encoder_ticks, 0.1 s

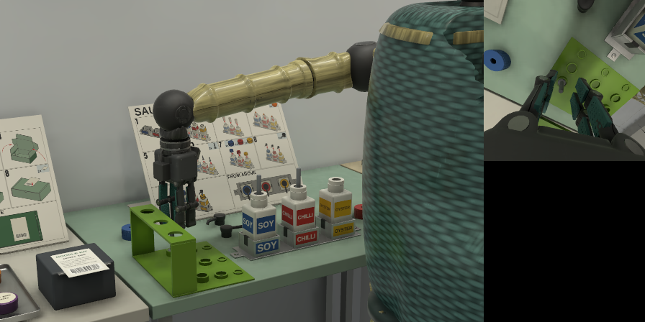R joints 88 4 84 97 87 84 -13, 606 257 85, 0 0 -100, -96 -26 0, 36. Torso joints 661. Camera -858 918 660, 84 -47 -27, -49 -87 -1
3052,2093,3002,3146,3041,3005,1905,36,661

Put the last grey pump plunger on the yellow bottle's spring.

3051,2093,3001,3145,3040,3003,1904,36,660
